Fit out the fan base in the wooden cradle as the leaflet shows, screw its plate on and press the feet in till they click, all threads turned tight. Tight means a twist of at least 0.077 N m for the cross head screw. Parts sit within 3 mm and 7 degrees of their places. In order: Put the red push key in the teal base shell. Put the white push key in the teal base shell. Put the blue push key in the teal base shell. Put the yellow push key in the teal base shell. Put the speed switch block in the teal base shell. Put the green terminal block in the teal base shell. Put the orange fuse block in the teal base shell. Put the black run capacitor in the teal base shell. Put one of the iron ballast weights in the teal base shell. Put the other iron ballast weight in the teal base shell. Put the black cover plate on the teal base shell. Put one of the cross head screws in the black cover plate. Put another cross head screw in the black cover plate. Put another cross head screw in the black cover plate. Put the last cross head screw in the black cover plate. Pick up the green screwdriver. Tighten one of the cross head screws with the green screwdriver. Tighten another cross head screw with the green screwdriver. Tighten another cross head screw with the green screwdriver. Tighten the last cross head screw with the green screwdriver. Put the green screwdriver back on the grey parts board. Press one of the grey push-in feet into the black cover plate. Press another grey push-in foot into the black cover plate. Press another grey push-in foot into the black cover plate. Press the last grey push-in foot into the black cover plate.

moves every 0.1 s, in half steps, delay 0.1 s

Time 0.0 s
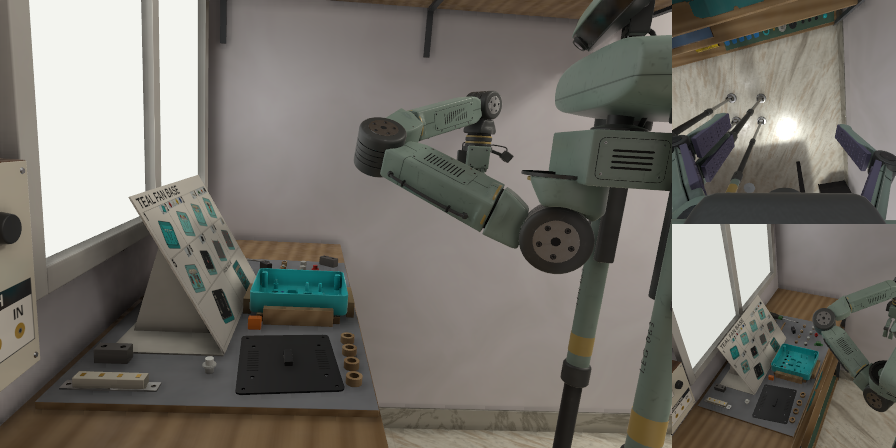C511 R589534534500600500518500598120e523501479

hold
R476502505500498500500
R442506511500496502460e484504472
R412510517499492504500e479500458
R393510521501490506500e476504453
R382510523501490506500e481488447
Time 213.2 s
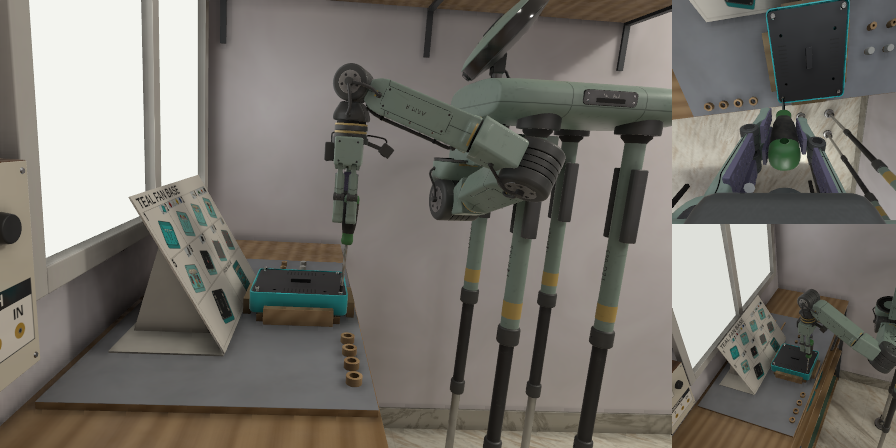C511 R508534471499600500509500600031e590507457

hold
R500498500500494500500
R500496498500484500500
R500494498500452500500e510472510
R500496498500418500500
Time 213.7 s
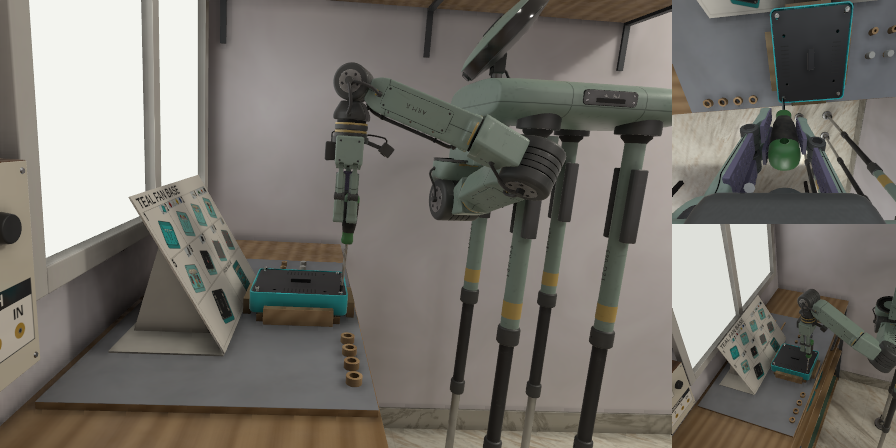C511 R508533471499600500492500600031e591504458

R500498500500404500500
R500500498502402500500
R500500498502402502500e509476512
R500500498500400502500e505490505
R500500500500400500500e498500500
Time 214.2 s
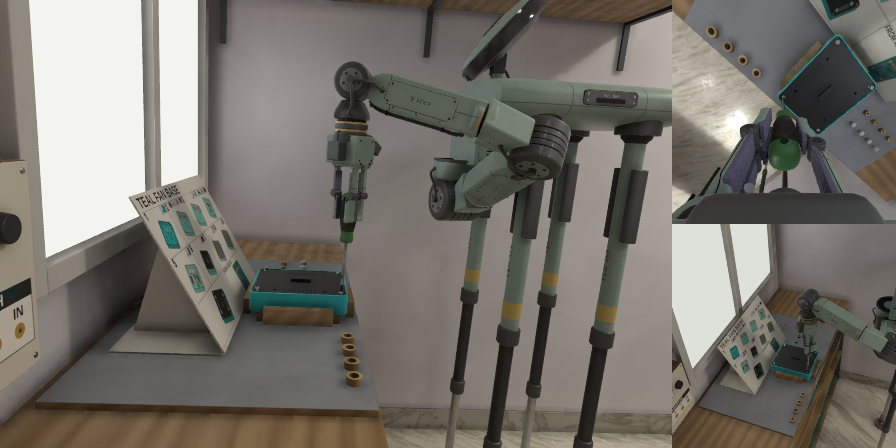C511 R508533471499600499416499554031e595497461

R500500498500406500500e497504497
R500504498500430500500
R502506500500462500500
R502504500500508500500
R500502500500544498500
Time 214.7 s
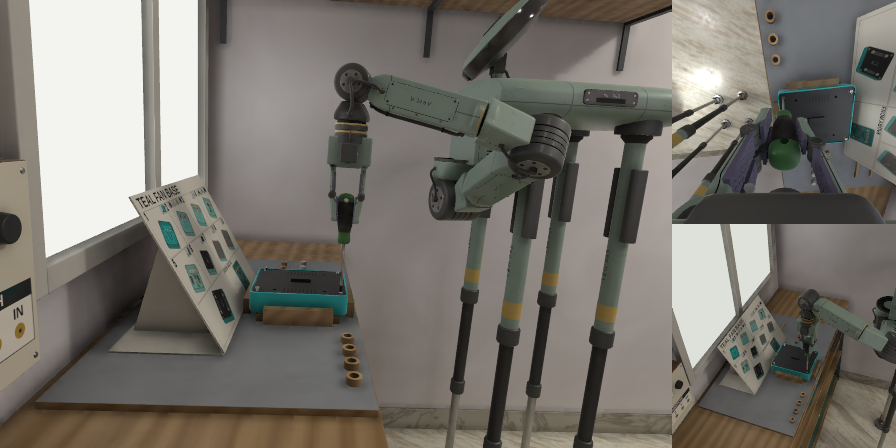C511 R508534470499600499401499511031e595497461

R500502500500548498500
R500502500500538498500
R500502500500522498500
hold
hold
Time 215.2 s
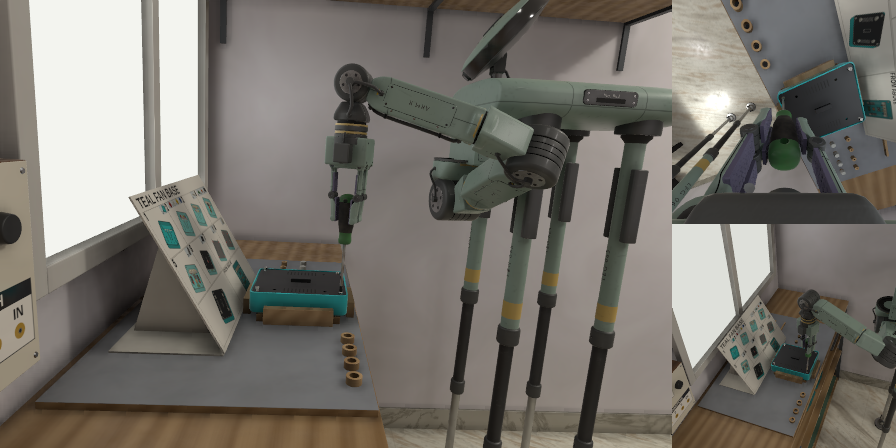C511 R508534470499600500407499538031e593501459

hold
hold
R502502500500506500500
R502502500500532500500e503492505
R500502500500558498500e499492504
R498502502498556498500
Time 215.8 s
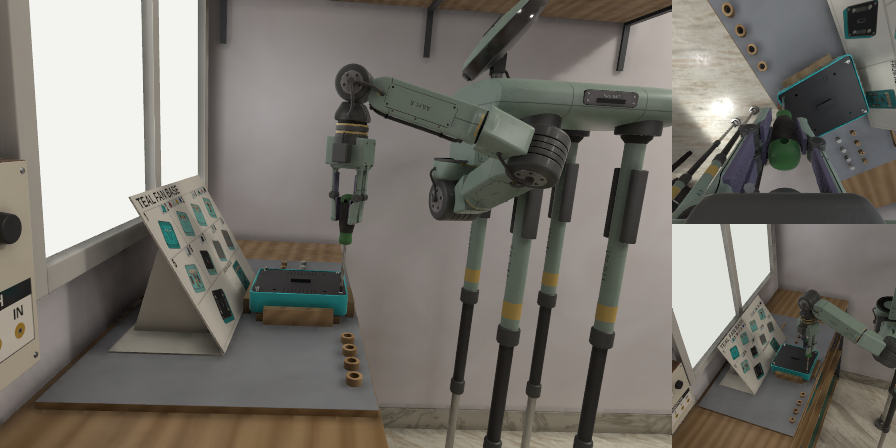C511 R508534470498600500418499558031e594501459

R500502502498540498500
R500502500500520500500
R500502500500506500500
R500502500
hold
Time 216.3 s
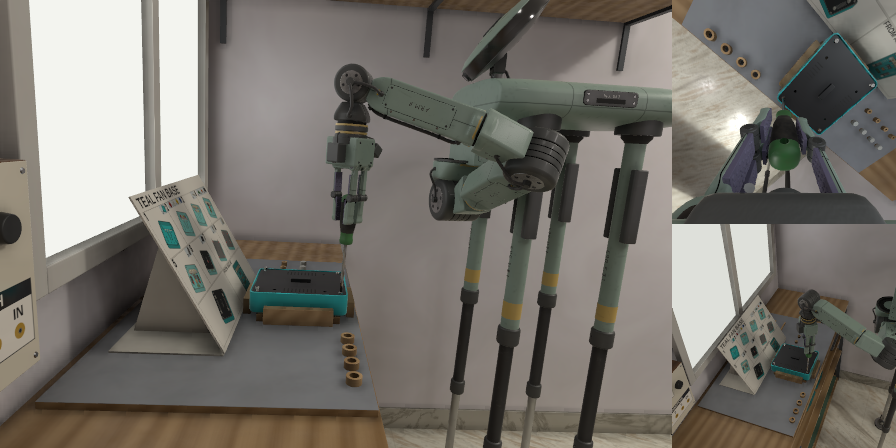C511 R508534471499600500430499572031e593502459

hold
R500502500500504498500
R500502500500512498500e500494502
R500502500500536498500e505484507
R500502500500558500500
R500502500500556500500
